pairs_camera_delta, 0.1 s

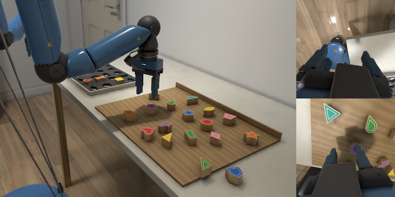R -4 -23 1006, -3 91 41, 86 23 -46, 50. L -551 -232 1468, -2 91 41, 97 -8 22, 94. Base. Camera 462, 2 -91 -41

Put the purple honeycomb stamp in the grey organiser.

R: position x=+13 y=+16 z=-21 rotation rx=-0.5 ry=-2.3 rz=-1.6 | L: position x=+0 y=+0 z=+0 | base forward=+0 left=+0 turn_left=+0.0
